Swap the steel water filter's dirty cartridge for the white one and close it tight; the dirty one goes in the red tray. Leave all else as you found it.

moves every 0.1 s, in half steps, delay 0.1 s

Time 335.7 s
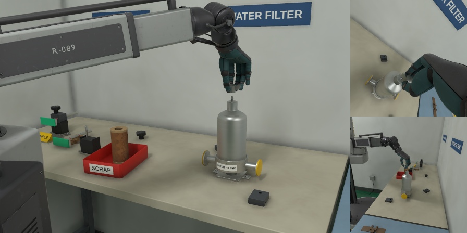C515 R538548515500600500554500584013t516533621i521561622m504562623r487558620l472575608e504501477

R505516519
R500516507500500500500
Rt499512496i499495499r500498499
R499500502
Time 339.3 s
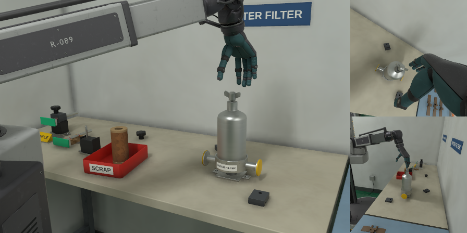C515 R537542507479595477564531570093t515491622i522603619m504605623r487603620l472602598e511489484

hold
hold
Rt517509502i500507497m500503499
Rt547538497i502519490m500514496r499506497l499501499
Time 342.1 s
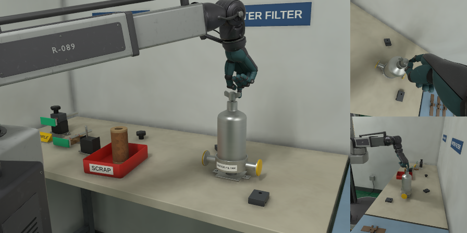C515 R537552503479595477564531570000t533578594i530612615m505529574r492526569l481529565e510498480

R450500482500508500500
R440500511500508500500i499497502
R453500540500508500500i500496502
R474500559500508500500i501496502
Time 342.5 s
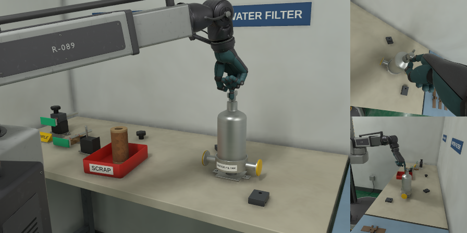C515 R528552500478595479568531567000t533578594i528612615m505529574r492526569l481529565e501499478

R506500561499508502500i502499500
R533500550499508502500i502500500
R550500522500506500500
R553500492501506498500i501502499
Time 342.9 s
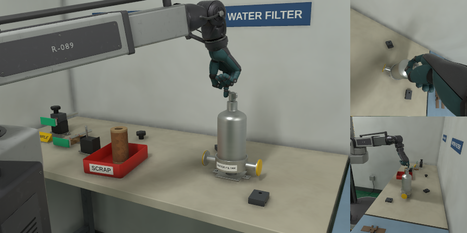C515 R529552512476595480573532561000t533578594i529606618m505529574r492526569l481529565e504498489

R536500466501508498500
R513500450500510500500i499503499
R484500449500510500500i499504498
R456502460500510500500i498503499
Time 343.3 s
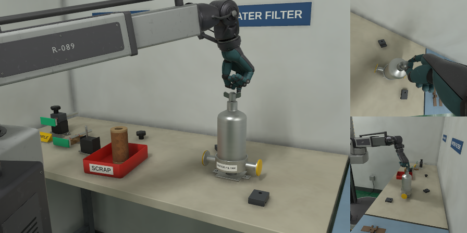C515 R535552505475595482576531557000t533578594i531610616m505529574r492526569l481529565e506499481

R441502491498508499500
R441500521497508501500i498498501
R459500546499508502500
R482502562499508502500i501496502
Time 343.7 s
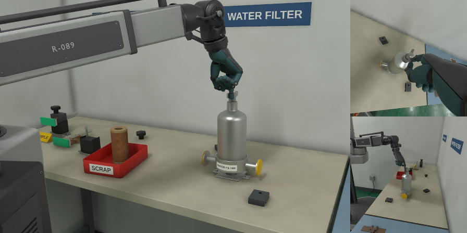C515 R524552504474595483580531551000t533578594i527614614m505529574r492526569l481529565e495499483

R513502561500506500500i502496502
R540500547500506500500
R553500517500508500500i503501499
R554500488500508500500i503501499
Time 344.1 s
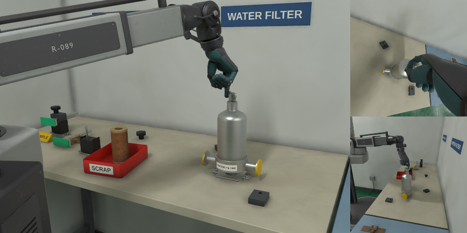C515 R526552514473595484582531547000t533578594i527606617m505529574r492526569l481529565e499499491

R531500463500508500500i502502499
R505500447500508500500i500503499
R475500453500508500500i499503499
R454502468500510500500i498502499
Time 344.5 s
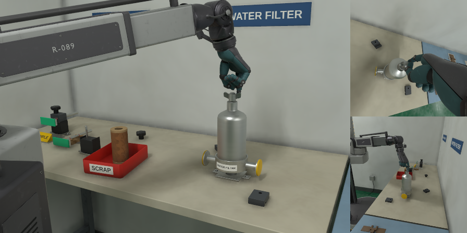C515 R532552506472595486585531542000t533578594i532610615m505529574r492526569l481529565e502499483

R443502499500510500500i497500500
R443500527498508499500i497498501
R462500552497508501500i498498501
R490500564499508502500i501497501
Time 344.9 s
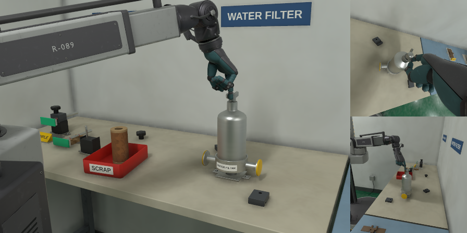C515 R521552506472595488588530535000t533578594i527614614m505529574r492526569l481529565e492499486

R521502559502506501500i502497501
R544502540500506500500i502497501
R554500511500508500500i502497501
R551500481500508500500i502499501
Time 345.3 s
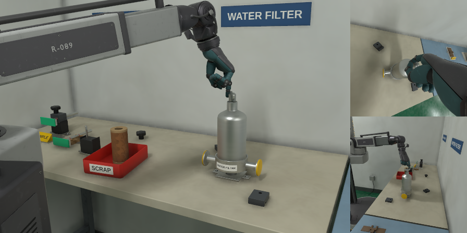C515 R527553516471595490590531530000t533578594i527606617m505529574r492526569l481529565e499499494

R527500458500508500500
R501502447500508500500i500503499
R471502455500508500500i499505498
R448500474500510500500i498504499
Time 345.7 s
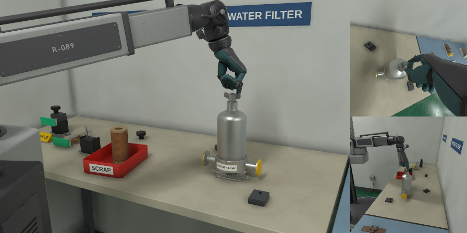C515 R530553508470595492592531525000t533578594i531609616m505529574r492526569l481529565e499499486

R440500507500510500500
R447500534497508501500i498498501
R469502556497508501500i499495502
R499502564500508500500
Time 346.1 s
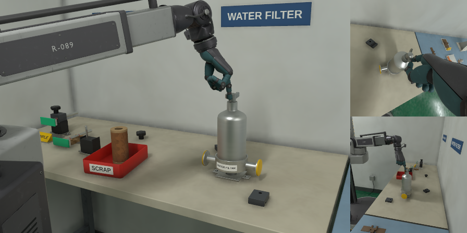C515 R520553510470595494593531518000t533578594i527614614m505529574r492526569l481529565e490499491

R529500554502506501500i502497501
R550500534502506501500
R556500500500504500500i503501500
R548500473
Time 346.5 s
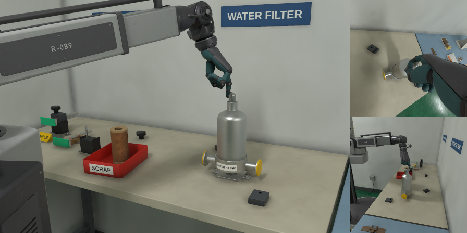C515 R525553519469595496594531513000t533578594i527607617m505529574r492526569l481529565e495499498

R520502454i502504499
R491502448i500502499
R479502460i499505498
R478504478i498501499
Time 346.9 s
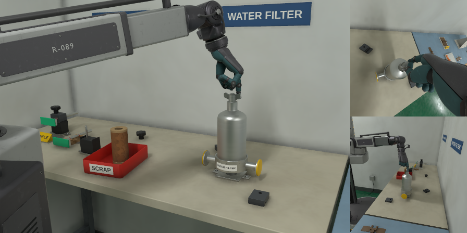C515 R530553511470595496594531513000t533578594i533611615m505529574r492526569l481529565e499499491

R479506485i494500501
R479506488i491493504
Ri489492505
Ri487484509
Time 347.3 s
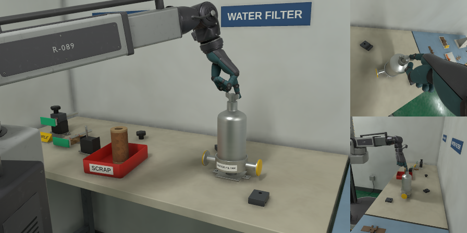C515 R526554508470595496594530514000t533578594i539624607m505529574r492526569l481529565e495500487

Ri486482510
Ri486482510
Ri488480511
Ri488479511
